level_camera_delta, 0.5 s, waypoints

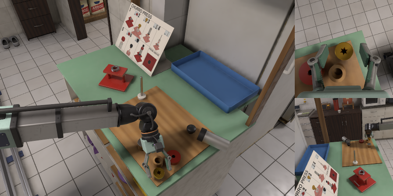R 44 773 394, 23 77 -60, -93 0 -35, 68. Base. Camera 833, 0 71 71, 100 0 0

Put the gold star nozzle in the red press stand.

R500505500500500500460 B500501500
